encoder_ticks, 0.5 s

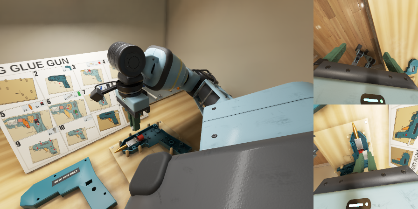R joints 95 75 -32 133 102 -115 -2, 371 -357 80, 0 -1 -100, 85 -52 1, 12. L joints 150 53 -83 112 -68 107 -92, 455 252 167, 0 0 -100, 41 -91 0, 110. Torso joints 230. Base. Head -70 34. Camera 197 -83 368, 28 -78 -55, -94 -34 0
3126,2903,1689,3562,3212,739,2023,12,3751,2651,1102,3326,1279,3265,998,110,230,0,0,2048,1249,2429

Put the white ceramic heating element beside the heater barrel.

3189,2868,1571,3589,3187,782,2085,8,3750,2652,1101,3327,1278,3263,998,110,231,0,0,2048,1249,2429
